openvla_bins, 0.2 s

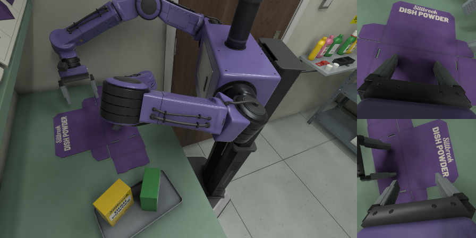R -388 -86 756, 15 91 38, -92 27 -29, 94. L -271 -2 775, -69 66 30, -42 -70 58, 94. Base. Camera 616, 10 -67 -74

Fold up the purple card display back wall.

134 146 111 119 130 125 255 148 122 136 128 129 129 255 128 128 128
